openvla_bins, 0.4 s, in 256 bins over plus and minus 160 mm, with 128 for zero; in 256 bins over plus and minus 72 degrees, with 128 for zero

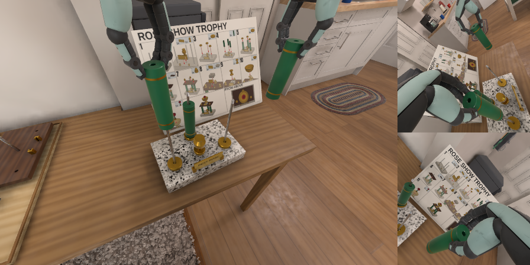R 167 -150 259, 0 68 74, -45 -66 61, 22, tips 13 21 105, 21 55 105, 5 55 105. L -64 -90 194, 2 69 72, -54 62 -57, 20, tips 13 -22 104, 20 -57 105, 5 -52 105. Base. Head 0 21. Camera 369, 0 -68 -74

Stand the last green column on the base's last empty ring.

128 128 128 128 128 128 21 128 128 128 128 128 128 128 128 128 128 132 133 128 128 128 14 128 128 128 128 128 128 128 128 128 128 128 128 128 128
